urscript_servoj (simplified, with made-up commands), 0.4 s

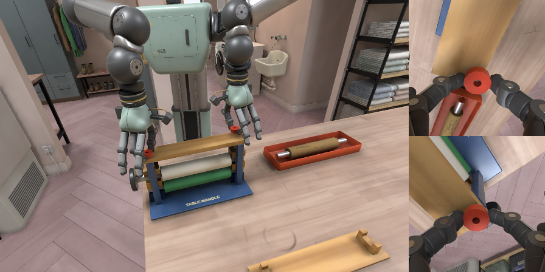R joints 107 -4 -115 57 -78 28 161, 618 15 212, -2 0 -100, 99 -16 -2, 22, tips 0 -22 145, 23 78 145, 0 18 146, -23 78 145. L joints 127 45 -130 118 -67 17 -162, 473 257 210, -1 -1 -100, -76 -65 1, 22, tips 0 21 145, 23 -78 145, 0 -19 146, -23 -78 145. Torso joints 855. Base. Camera 1071 243 544, -85 -12 -52, -11 99 -5
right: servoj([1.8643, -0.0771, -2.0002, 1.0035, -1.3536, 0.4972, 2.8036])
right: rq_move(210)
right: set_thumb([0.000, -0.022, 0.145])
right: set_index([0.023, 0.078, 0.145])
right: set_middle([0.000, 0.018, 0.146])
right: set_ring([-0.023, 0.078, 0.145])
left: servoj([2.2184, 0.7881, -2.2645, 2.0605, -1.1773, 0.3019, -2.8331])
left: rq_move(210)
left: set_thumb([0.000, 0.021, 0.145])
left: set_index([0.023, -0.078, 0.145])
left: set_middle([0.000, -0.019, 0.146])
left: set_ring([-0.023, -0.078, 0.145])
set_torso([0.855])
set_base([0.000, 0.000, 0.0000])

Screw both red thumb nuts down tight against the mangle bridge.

right: servoj([1.9095, -0.0888, -2.0878, 1.0469, -1.2657, 0.5660, 2.3314])
right: rq_move(204)
right: set_thumb([0.000, -0.024, 0.145])
right: set_middle([0.000, 0.020, 0.145])
left: servoj([2.1953, 0.8103, -2.2310, 2.0630, -1.2023, 0.2863, -2.3016])
left: rq_move(205)
left: set_thumb([0.000, 0.023, 0.145])
left: set_index([0.023, -0.079, 0.144])
left: set_middle([0.000, -0.020, 0.146])
set_base([0.000, 0.000, 0.0001])
